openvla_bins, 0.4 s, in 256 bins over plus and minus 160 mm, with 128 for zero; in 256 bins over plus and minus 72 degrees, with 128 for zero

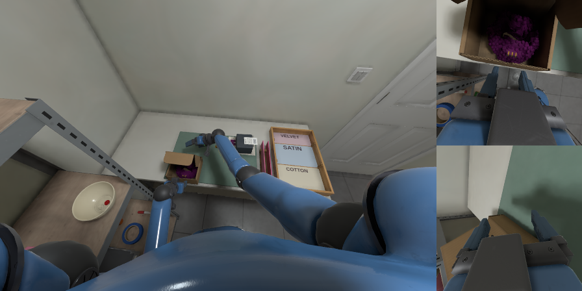R -158 -3 945, -71 23 66, 69 6 72, 92. L -216 215 836, 7 5 100, 99 11 -8, 45. Base. Head -7 55. Camera 896, 0 -57 -82

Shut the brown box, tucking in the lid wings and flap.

126 138 128 112 129 140 249 130 118 146 135 129 128 123 128 128 128 128 128
